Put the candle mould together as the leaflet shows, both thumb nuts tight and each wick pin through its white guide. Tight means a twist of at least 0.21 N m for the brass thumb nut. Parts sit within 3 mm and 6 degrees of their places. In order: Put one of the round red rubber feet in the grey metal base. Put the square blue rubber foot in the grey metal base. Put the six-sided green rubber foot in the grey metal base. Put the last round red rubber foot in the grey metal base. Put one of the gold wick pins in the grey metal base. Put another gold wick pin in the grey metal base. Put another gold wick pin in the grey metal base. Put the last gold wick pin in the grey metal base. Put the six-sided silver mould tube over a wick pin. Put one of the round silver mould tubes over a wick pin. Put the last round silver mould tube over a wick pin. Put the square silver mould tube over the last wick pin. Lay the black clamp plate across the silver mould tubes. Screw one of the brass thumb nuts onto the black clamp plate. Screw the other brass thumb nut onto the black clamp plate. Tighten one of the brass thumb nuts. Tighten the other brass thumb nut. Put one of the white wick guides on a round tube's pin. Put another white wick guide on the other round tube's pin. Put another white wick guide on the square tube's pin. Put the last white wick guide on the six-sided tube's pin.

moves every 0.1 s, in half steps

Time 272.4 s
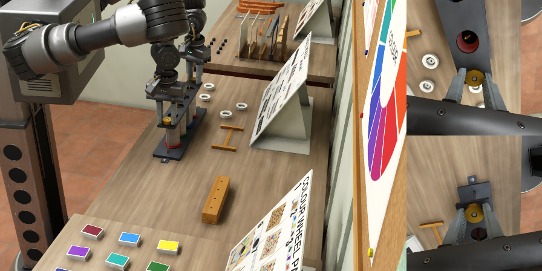C531 R473689571500600500402500521029e477590518 L492690645500600500422500563029e485588697

R498500499500536500500 L498498499500538500500
R498500501500528500500 L498498501500530500500
hold
R498500501500504500500
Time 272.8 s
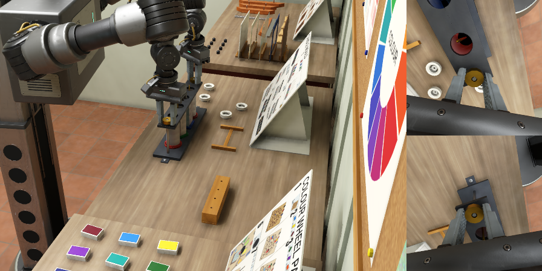C531 R473689571500600500407500537029e476590518 L492690645500600500435500576029e485588697

hold
hold
R498500501500502500515 L498498501500502500515
hold
hold
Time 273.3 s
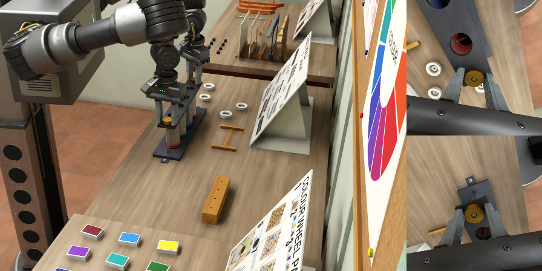C531 R473690571500600500407500537043e476590518 L492689645500600500435500576040e485588697

hold
R500496500 L500496500
R502478499 L502478499
R501460496 L504458499500496500500e482464501
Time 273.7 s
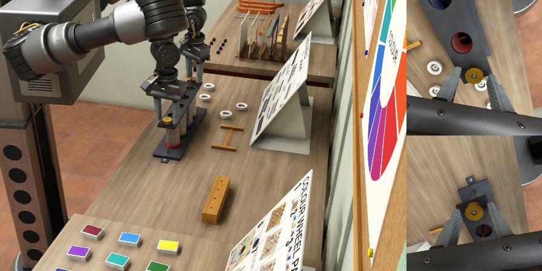C531 R473687571500600500407500538044e476589518 L493686645500600500435500576044e484587698

R497448482 L511450495499484498500
R493448462 L523456492500472500500
R492466429 L539476485500456500500
R491486401e456490402 L555498480500442500500
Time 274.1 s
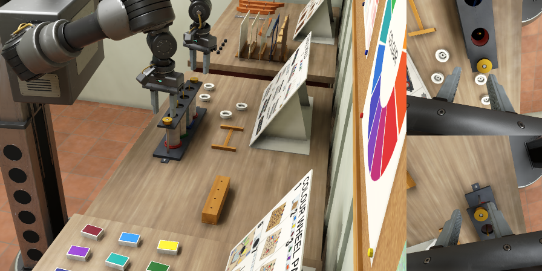C531 R472678561501600500407501538044e469582508 L498679643500600499418500558044e482581697

R488498383501500502500e446500389 L562516476500434500500
R486498377 L564528478500430500500
R484498378 L559552479500434500500
R484498376 L555578482500440500500
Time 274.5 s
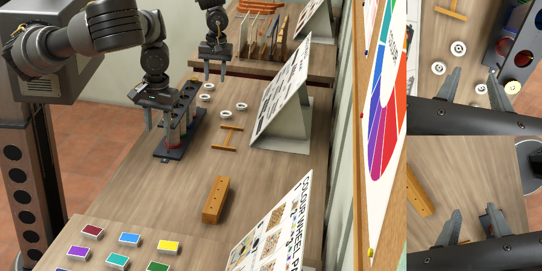C531 R469677535500600501407500538044e456584483 L511687639499600500401499512044e487589690

R486498377 L551600483501446498500
R488500377e404526409 L546606485501450498500
R487500381 L532588489499462498500
R486498392 L521560494499474498500
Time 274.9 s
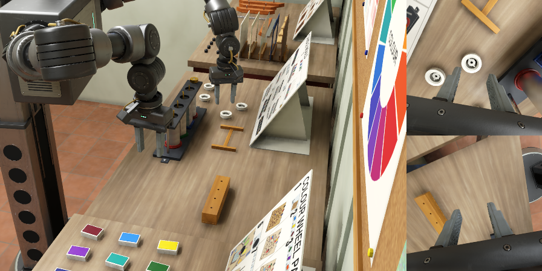C531 R466678509500600501407500538044e435590462 L520707636499600500402499480044e494605683

R487498418 L510530497499488498500
R493498446
R499498473 L502502501
hold
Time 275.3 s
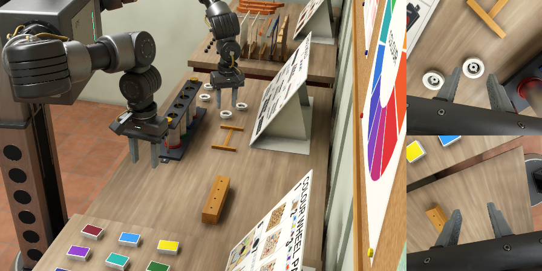C531 R465677499500600501407500538044e425595455 L521709635500600500403500476044e495608682

hold
hold
R500500500 L500516500500506500514
L500534500500510500500
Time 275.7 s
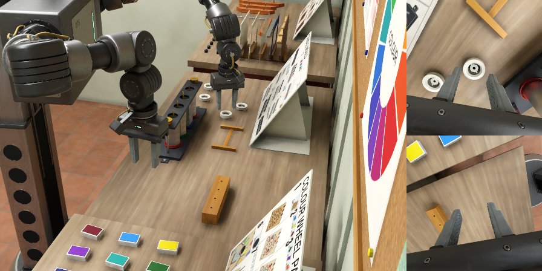C531 R465677499500600500407500538044e425595455 L521711636500600500402500479048e495609681

L500540500
L500534500
L500518500
L498506501
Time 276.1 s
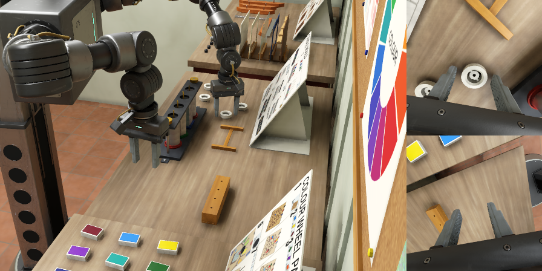C531 R465677499500600500407500538044e425595455 L521717635500600500402500481058e496614680

L500500500
hold
R500500500 L500500500500500500460
L500500500500500500460
L500498500500500500460
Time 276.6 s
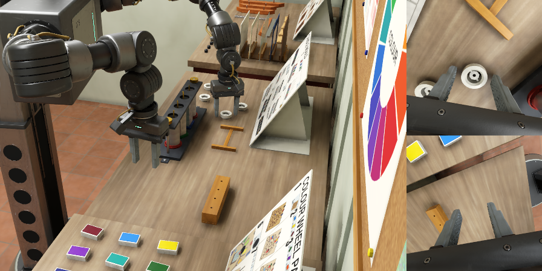C531 R465677499500600500407500538044e425595455 L521717635500600500402500481054e496614680

L500498500500500500460
L500500500500500500460
hold
L498496501
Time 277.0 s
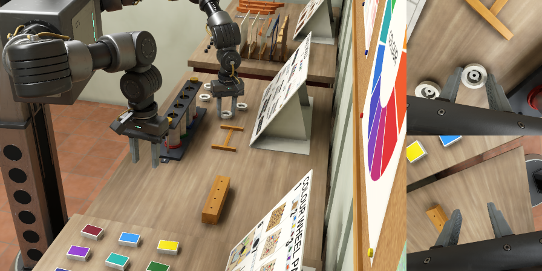C531 R465677499500600500407500538044e425595455 L521717635500600500402500481040e496614680

L498476499500502500500
L494454493500506500500
L478432473500520500500e492444488
L459414451500536500500e489428474
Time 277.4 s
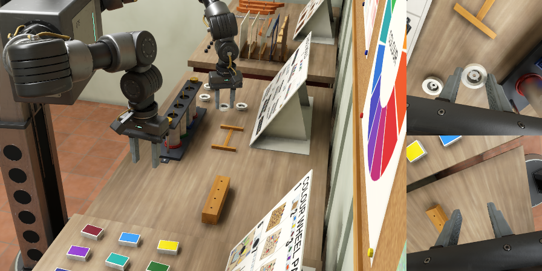C531 R465677499500600500407500538044e425595455 L518706632500600500400500491040e495607680

L443408431500550500500e487424460
L436412420501556502500e484428451
L430414416501560502500e479428441
L430418414501564502500
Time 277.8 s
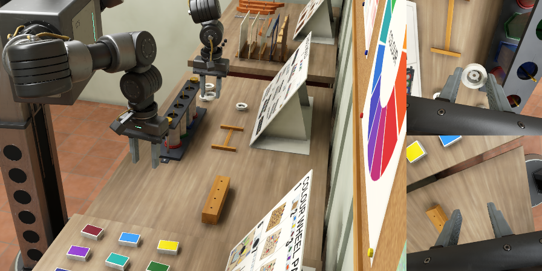C531 R465677499500600500407500538044e425595455 L505687615500600500405500532040e491591670

L427430411500566500500
L421446406500568500500
L424470409501568502500
L430490416501562502500
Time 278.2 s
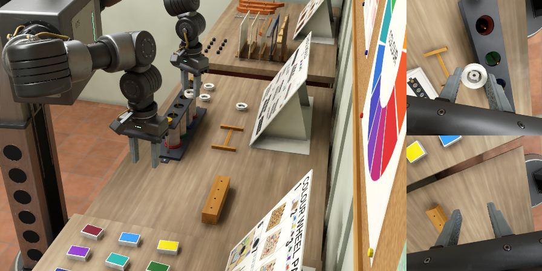C531 R465677499500600500407500538044e425595455 L489678596500600501432500574040e485581654

L446502434498548501500
L462506455498534501500
L481504478498518501500
hold
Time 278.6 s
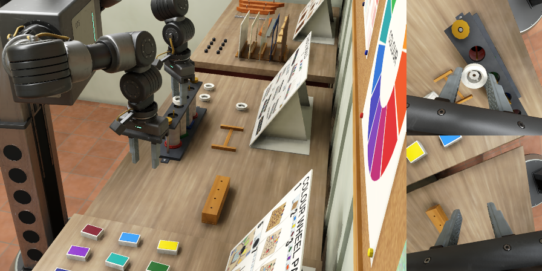C531 R465677499500600500407500538044e425595455 L482679587500600500450500586040e483581643

hold
hold
L500500500
hold
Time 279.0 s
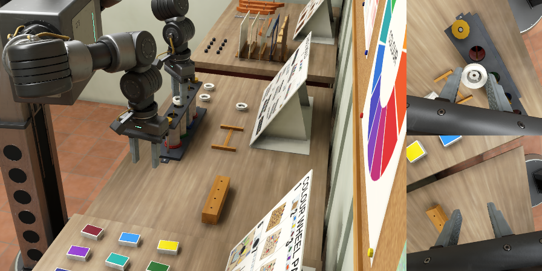C531 R465677499500600500407500538044e425595455 L482679587500600500449500586040e483581644

L493504496
L478510490500502500500
L473516487500504500500
L480520489500504500500
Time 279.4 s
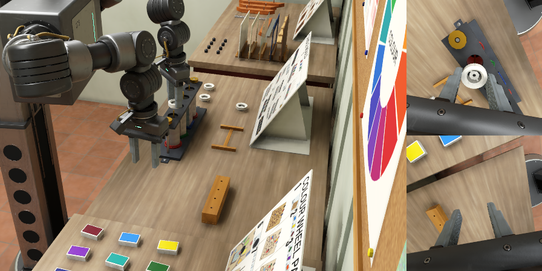C531 R465677499500600500407500538044e425595455 L478681585500600500451500587040e483582641

L490522493
L495522497
L498522499500500500500
L496520499
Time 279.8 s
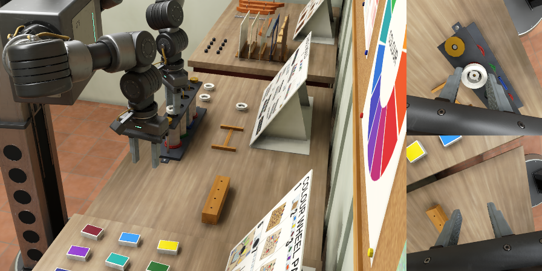C531 R465677499500600500407500538044e425595455 L477686584500600500451500587040e483585639

L496520499
L498520501
L500516500
hold
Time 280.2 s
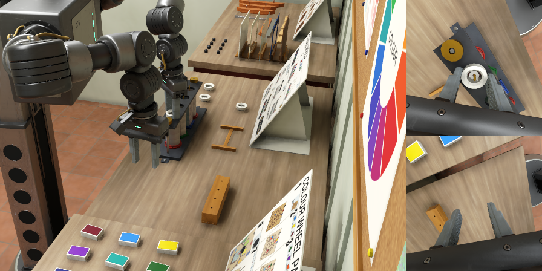C531 R465677499500600500407500538044e425595455 L477690584500600500451500587040e484588637

hold
hold
L501502502500500500518
hold
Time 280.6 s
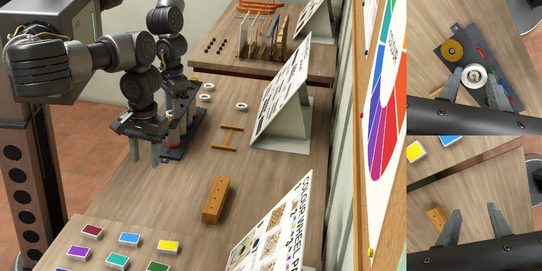C531 R465677499500600500407500538044e425595455 L477690584500600500451500587040e484588637

hold
L500500500
hold
hold
L498488501
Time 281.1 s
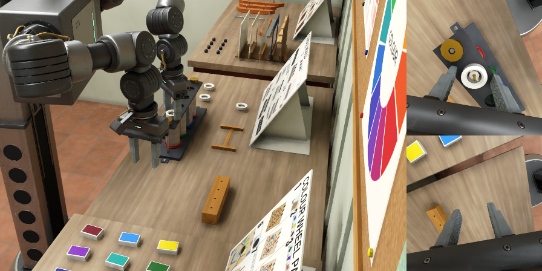C531 R465677499500600500407500538044e425595455 L477690584500600500451500587058e484588637

L501466502
L503450512500498500500e486458518
L507444525500494500500
L513456553500486500500
